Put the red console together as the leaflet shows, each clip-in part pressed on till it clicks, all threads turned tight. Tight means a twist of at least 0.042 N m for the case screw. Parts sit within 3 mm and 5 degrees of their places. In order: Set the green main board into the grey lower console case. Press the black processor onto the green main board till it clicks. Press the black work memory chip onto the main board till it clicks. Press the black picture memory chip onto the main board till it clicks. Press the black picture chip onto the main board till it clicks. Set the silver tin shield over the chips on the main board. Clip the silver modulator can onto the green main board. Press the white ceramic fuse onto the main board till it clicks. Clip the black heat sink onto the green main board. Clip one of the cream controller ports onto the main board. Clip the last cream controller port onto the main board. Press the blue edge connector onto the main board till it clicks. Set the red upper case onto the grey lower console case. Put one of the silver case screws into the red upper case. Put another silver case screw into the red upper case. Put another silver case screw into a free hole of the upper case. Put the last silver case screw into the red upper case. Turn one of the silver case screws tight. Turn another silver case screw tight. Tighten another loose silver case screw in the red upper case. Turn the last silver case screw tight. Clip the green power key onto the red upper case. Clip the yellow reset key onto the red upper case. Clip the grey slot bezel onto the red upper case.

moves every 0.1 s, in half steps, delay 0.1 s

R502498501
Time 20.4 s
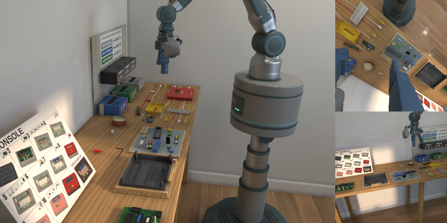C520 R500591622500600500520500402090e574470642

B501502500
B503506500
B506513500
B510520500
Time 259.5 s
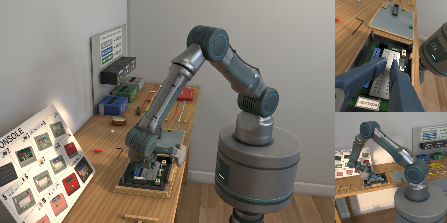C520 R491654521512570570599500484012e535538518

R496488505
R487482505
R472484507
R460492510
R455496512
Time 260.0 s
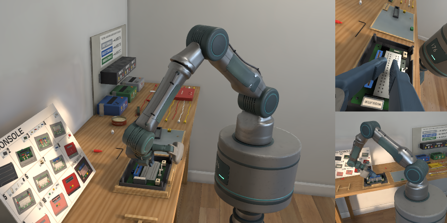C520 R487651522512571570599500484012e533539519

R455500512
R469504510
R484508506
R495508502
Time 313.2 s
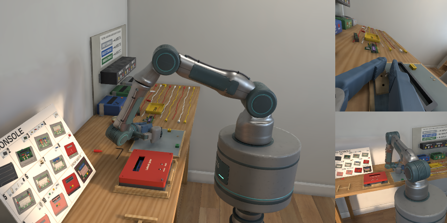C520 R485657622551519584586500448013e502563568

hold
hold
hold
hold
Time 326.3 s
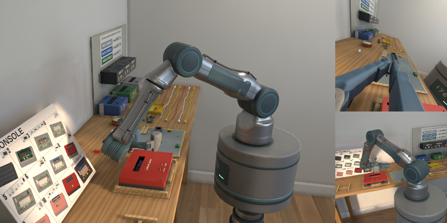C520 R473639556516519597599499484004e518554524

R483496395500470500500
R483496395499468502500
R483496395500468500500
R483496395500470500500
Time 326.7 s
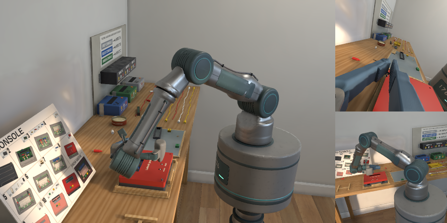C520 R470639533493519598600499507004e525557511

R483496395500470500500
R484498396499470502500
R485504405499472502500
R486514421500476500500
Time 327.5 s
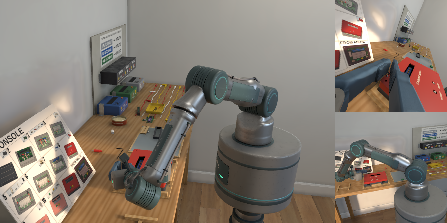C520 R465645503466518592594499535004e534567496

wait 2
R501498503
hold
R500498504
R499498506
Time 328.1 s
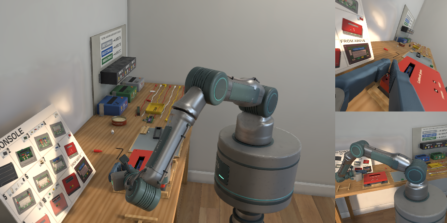C520 R465645503465518592594500535004e533567496

hold
hold
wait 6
R506502501
R509506500
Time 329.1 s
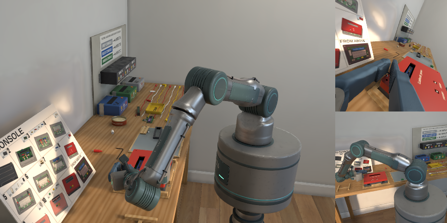C520 R465645503466519592594500535004e533567496

R507506499
hold
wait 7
R501500503
R501504503
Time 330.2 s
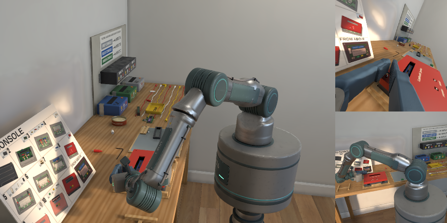C520 R466646503466518592594500535004e534568496

R501504503
R503502503
R503500503
hold
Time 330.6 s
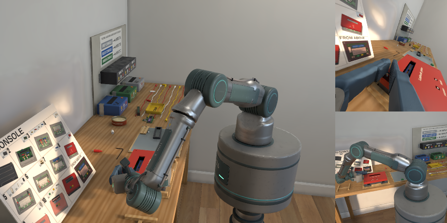C520 R466648503466518592594500535004e533569496

hold
R503498503500500500505
R503498503500500500511
hold
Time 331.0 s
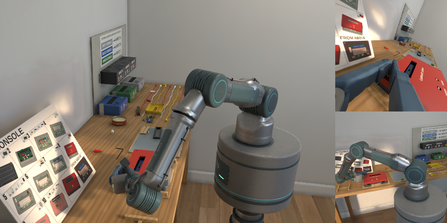C520 R466647503465518592593500536001e533569496

hold
hold
hold
R504496502
R505494503
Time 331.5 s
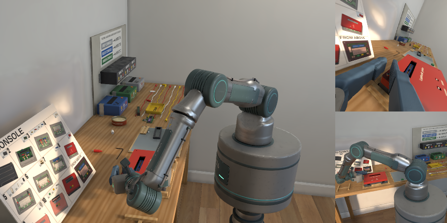C520 R466648503465518592593500535012e533569496

R503486503
R503476503
R513460506500502500500
R526446514500504500529
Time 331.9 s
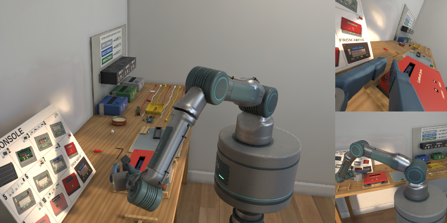C520 R467643504466518592594500535012e535565496

R536440541498512499500
R539444573498522499500
R535464600500530500500
R528486610500534500500
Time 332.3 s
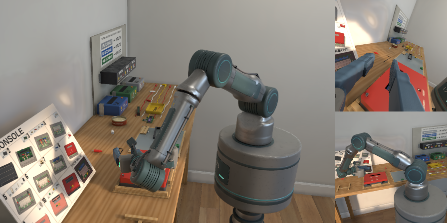C520 R474633517478519596597500523041e535552504

R524500615500536500500
R521504616500536500500
R523506617501534498500
R521506616500534500500
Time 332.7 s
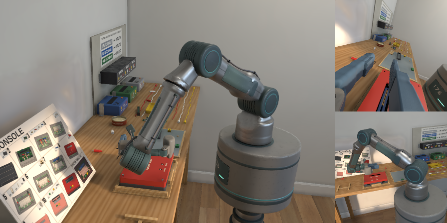C520 R478634540502519598600499498041e527549515

R521506616500534500500
R520506613500534500500
R521506611500534500500
R520506613500532500500
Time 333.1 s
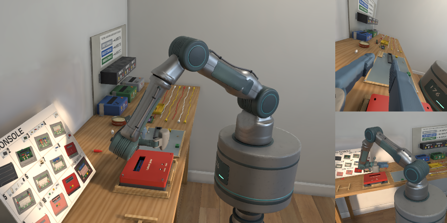C520 R482635564526519595596499474041e518548530

R520506613500532500500
R521506611500532500500
R519506610500532500500
R520506609498532499500
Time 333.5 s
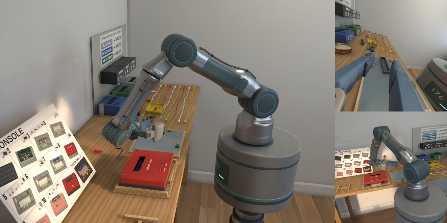C520 R485637588548519586588499452041e511549547

R520504609498532499500
R520506609500532500500
R517508607502532501500
R516512604500530500500
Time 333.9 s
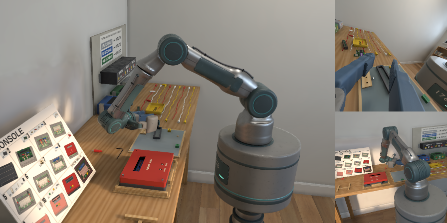C520 R488639611567519571573499432041e506553566

R508520592500526500500
R502530576500522500500
R492540556502516501500
R487546538502510501500
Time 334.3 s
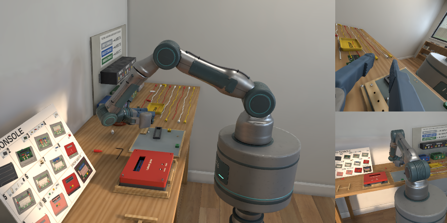C520 R488646628579520558560498420041e503563581

R484546521
R485540508
R492522503500498500500
R498506499
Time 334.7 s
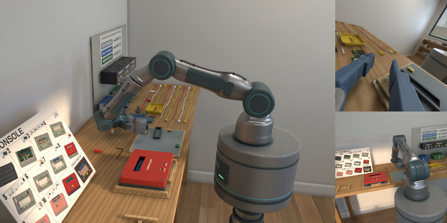C520 R485654631580519557558498419041e500573584

hold
hold
R503498499
hold
R504498495
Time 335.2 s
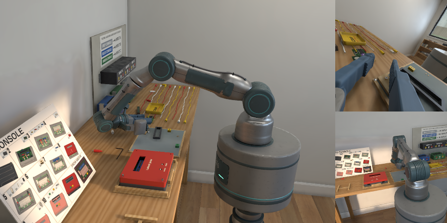C520 R485654631580519557558498419041e500573584

hold
R502496496
hold
hold
hold
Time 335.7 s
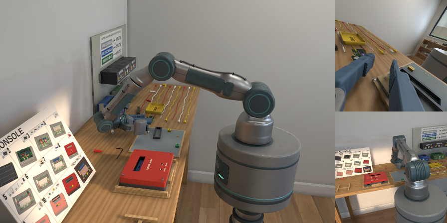C520 R485654631580519557558498419041e500573584

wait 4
R501504498500500500471
R499512497
R501514498
R503512499
R502506501
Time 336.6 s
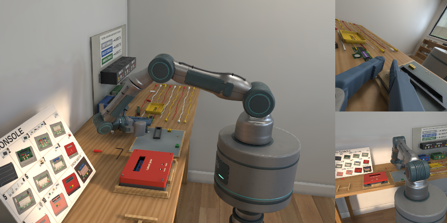C520 R485657630580519557558498419012e499576584

R500500500
hold
hold
R503498499500500500496
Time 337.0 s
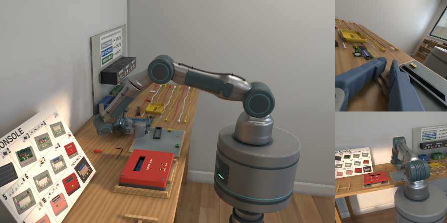C520 R484657631580519557558498419012e499576584

hold
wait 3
R503498499
R503500499
hold
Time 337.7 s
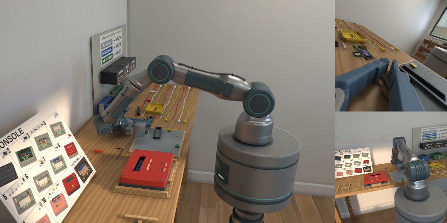C520 R485658631580519557558498419007e499577584

R501500498
hold
hold
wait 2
R503502499
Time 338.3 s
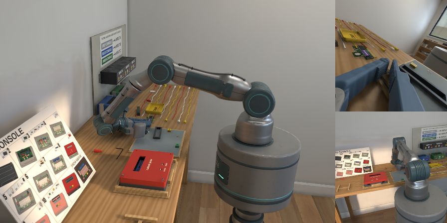C520 R485658631580519557558498419007e499577584

hold
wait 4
R501502498500500500503
R501502498500500500503
R501502498500500500503
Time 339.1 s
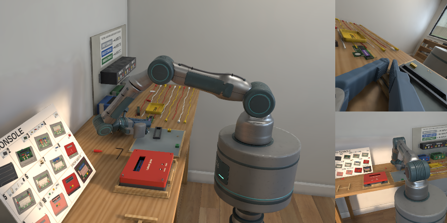C520 R484658631580519557558499419007e498577584

R503502499499500502503
R502502501499500502503
R502502501498500499503
R502502501498500499503
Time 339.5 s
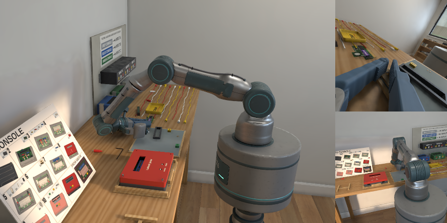C520 R485658630580519557558499419008e498577584

R501502503500500500497
hold
hold
hold
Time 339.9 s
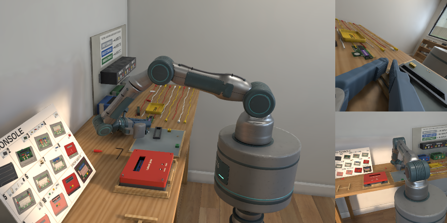C520 R484658631580518557558498418005e498578584

hold
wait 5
R503498499
R503496499
R503492499
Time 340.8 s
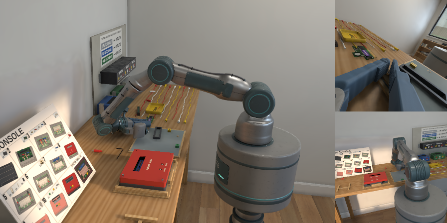C520 R484658631580519557558498418004e499577584

hold
R503494499
hold
hold
R503492497
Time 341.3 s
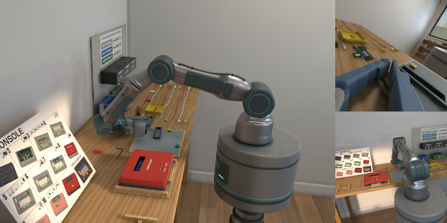C520 R484657631580519557558498418004e499577584

R503488497
R501484498
R502480496499498502500
R508470484499492502500
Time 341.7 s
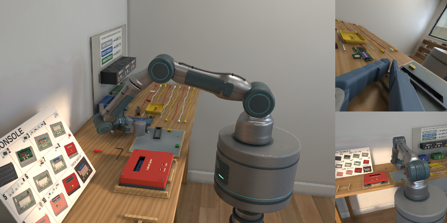C520 R484655631580519557558498419004e499574584

R513464466500484500500
R518466442500474500500
R522476424500468500500
R523480416500464500500
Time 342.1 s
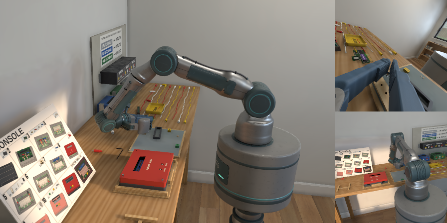C520 R487649622571519568569498428004e503561572

R523484416500462500500
R524484414499464502500
R524484414499464502500
R524484414500464500500
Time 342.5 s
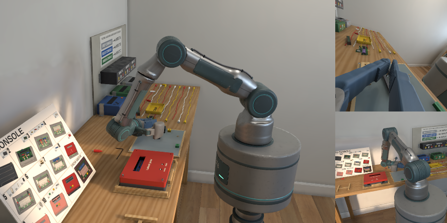C520 R492646605549519585587499450004e509550554

R524484414500464500500
R524484414500464500500
R523484416500462500500
R522484415500462500500
